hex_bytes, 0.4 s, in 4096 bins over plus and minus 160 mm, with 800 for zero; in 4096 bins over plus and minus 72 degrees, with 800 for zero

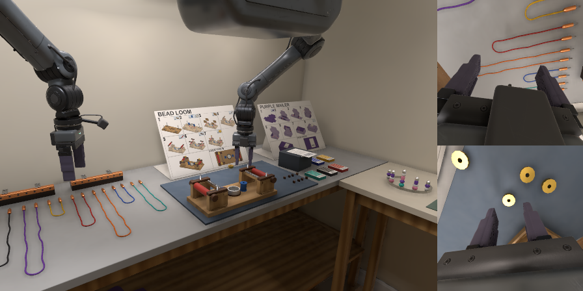R 112 385 1087, 0 100 -1, 99 0 -17, 43. L -411 298 749, 0 100 0, -19 0 98, 94. Base. Camera 457, 1 28 96, 100 -2 0

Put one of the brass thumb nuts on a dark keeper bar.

8377EB8A78008087C48B1800800800800800800000800800800
